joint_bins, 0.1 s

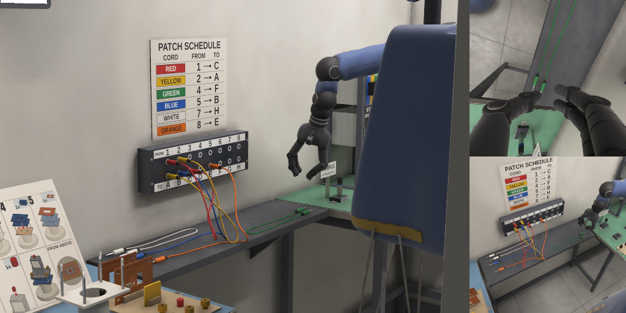R joints 118 68 -125 126 -69 -14 129, 663 -441 979, 32 -6 -95, 92 27 29, 21, tips 0 -23 177, 15 21 178, -15 21 178. Torso joints 722. Base. Camera -635 1636 1481, 60 -78 -18, -79 -61 0

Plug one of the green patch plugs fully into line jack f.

124 132 128 122 130 131 131 35 128 128 128 128 128 128 128 128 128 128 128 128 128
